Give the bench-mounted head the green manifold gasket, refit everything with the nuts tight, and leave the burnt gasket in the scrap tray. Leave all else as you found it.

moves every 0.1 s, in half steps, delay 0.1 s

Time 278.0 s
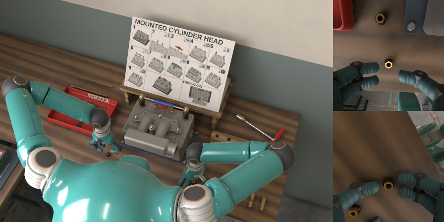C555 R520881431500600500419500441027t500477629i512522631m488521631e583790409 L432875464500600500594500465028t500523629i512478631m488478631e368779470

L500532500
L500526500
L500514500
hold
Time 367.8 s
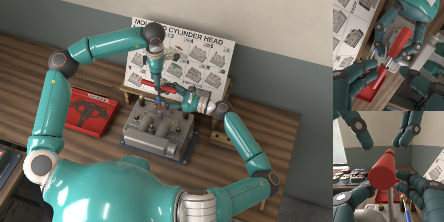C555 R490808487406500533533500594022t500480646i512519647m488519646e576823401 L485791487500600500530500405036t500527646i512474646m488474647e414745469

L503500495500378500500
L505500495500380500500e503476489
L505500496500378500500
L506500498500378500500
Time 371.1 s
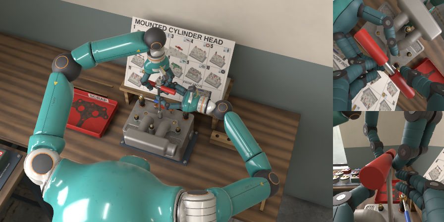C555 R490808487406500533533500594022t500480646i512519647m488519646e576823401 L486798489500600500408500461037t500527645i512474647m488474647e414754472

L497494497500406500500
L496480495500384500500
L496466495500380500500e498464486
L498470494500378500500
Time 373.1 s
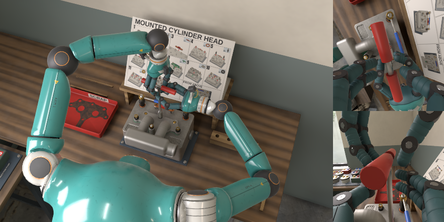C555 R490808487406500533533500594022t500480646i512519647m488519646e576823401 L488798486500600500582500557036t500527645i512474647m488474647e415739466

L493500498500620500500e493516510
L494500500500620500500
L494498502500622500500
L494500502501622502500
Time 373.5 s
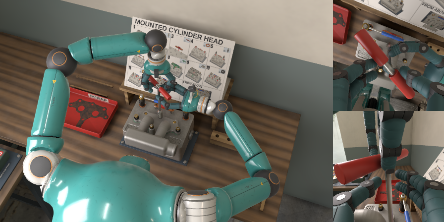C555 R490807487406500533533500594022t500480646i512519647m488519646e576822401 L486797486500600500596500471036t500527645i512474647m488474647e413744468

L495500504501620502500
L497500505500622500500
L497500505500622500500e498514507
L497500505500622500500t500500501i500500499
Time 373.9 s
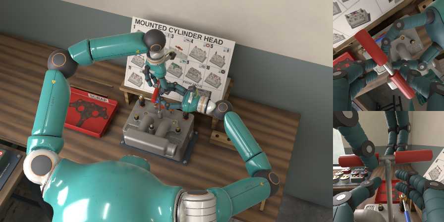C555 R490808487406500533533500594022t500480646i512519647m488519646e576823401 L486798487500600500537500407036t500527645i512474647m488474647e413748470

L500498506501620502500i500500499
L502500506501620502500i500500499
L504500505500620500500i500501500
L504500505498620501500e507512502
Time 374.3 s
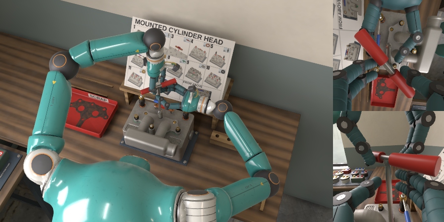C555 R490808487406500533533500594022t500480646i512519647m488519646e576823401 L486797488500600500441500419037t500528646i512473646m488474647e413752472

L503500503501604502500t500499499i500501501
L502498499500522500500
L498496499500432500500
L495480497500390500500
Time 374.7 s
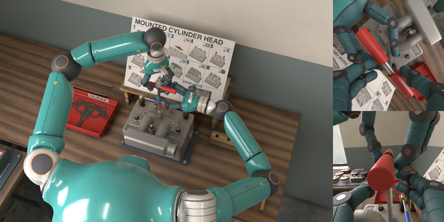C555 R490808487406500533533500594022t500480646i512519647m488519646e576822401 L486797488500600500421500439036t500527645i512474647m488474647e414752472

L496468495500380500500
L498468494500378500500t500501500e498464486
L500480492500380500500
L500490494502380499500
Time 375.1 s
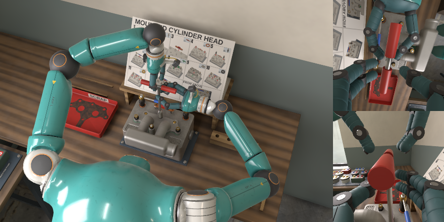C555 R490808487406500533533500594022t500480646i512519647m488519646e576823401 L485792487500600500497500400036t500527645i512474647m488474647e414746469

L502496493502378499500
L503500495499378498500
L505500495499380498500e501478489
L505500496500380500500
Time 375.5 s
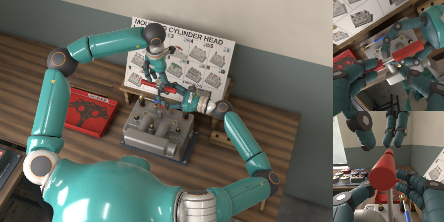C555 R490808487406500533533500594022t500480646i512519647m488519646e576823401 L486791486500600500576500435036t500528645i512474647m488474647e414741467

L506500498500378500500
L506500500500378500500
L506500500500378500500
L507500502502378499500e508476483
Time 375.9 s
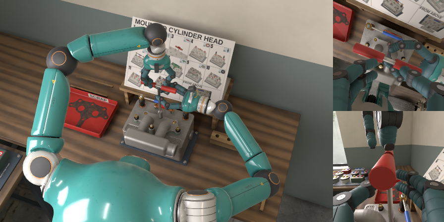C555 R490808487406500533533500594022t500480646i512519647m488519646e576823401 L487791486500600500598500520036t500528645i512474647m488474647e415738465

L505500503500388500500
L502498501500430500500
L501502502500474500500
hold
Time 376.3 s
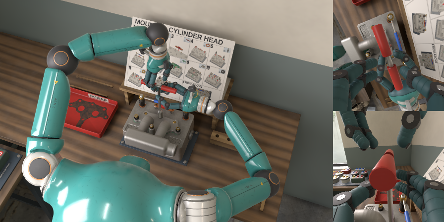C555 R490808487406500533533500594022t500480646i512519647m488519646e576823401 L488791486500600500566500575036t500528645i512474647m488474647e417735463

hold
L500526500
L502548499500508500500
L499538498500550500500
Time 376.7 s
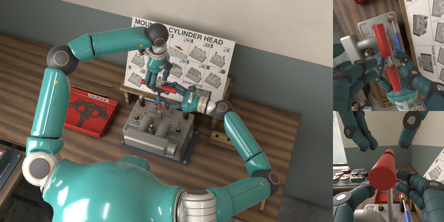C555 R490807487406500533533500594022t500480646i512519647m488519646e576823401 L488794486500600500566500575036t500528645i512474647m488474647e416737464

L497512497500596500500
L493500498500616500500e491516511
L493500498500620500500
L494498500500622500500t500499500
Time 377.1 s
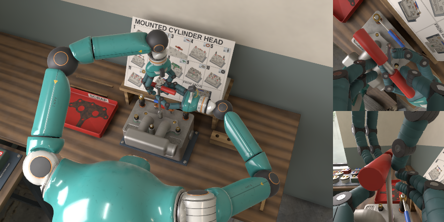C555 R490807487406500533533500594022t500480646i512519647m488519646e576822401 L487797486500600500599500516037t500528645i512474647m488474647e414741467

L494500502500622500500
L495500504500622500500i500500499e496516509
L495500504501620502500
L497500503501620502500
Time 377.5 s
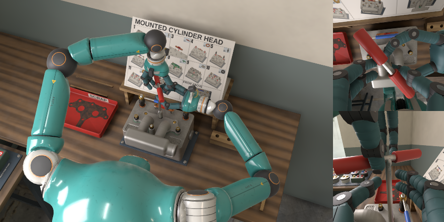C555 R490808487406500533533500594022t500480646i512519647m488519646e576823401 L486797486500600500574500433037t500528645i512473647m488474647e413745469

L499500504500622500500
L500500506498622501500i500501500
L500500506501622502500
L502500506500620500500e503512503
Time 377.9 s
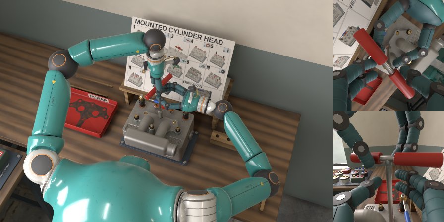C555 R490808487406500533533500594022t500480646i512519647m488519646e576823401 L486797487500600500493500400037t500527645i512473646m488474647e413750471

L504500505500620500500i500502500
L504500505500622500500t500499500
L503500503501606502500
L501498502500522500500
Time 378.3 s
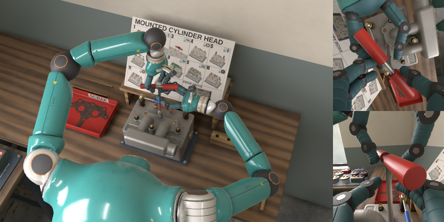C555 R490808487406500533533500594022t500480646i512519647m488519646e576822401 L486797488500600500418500442037t500527646i512474647m488474647e415753472

L499494498500430500500
L496480495500388500500e497470490
L496468493500380500500t500501500i500499500
L496468495500380500500
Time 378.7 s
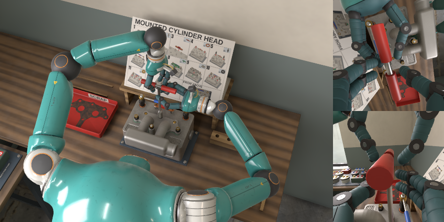C555 R490808487406500533533500594022t500480646i512519647m488519646e576823401 L486795488500600500454500411035t500527646i512475646m488474647e414748470

L498478494500380500500
L500490494500378500500
L502498493500380500500
L505500495502378499500e499476488
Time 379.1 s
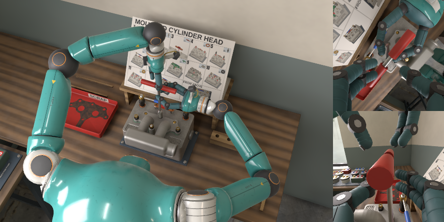C555 R490808487406500533533500594022t500480646i512519647m488519646e576823401 L486791486499600500541500409037t500528646i512474647m488474647e414744468

L505500496502380499500
L505500496499380498500
L506500498499380498500
L506500500500378500500e506476484
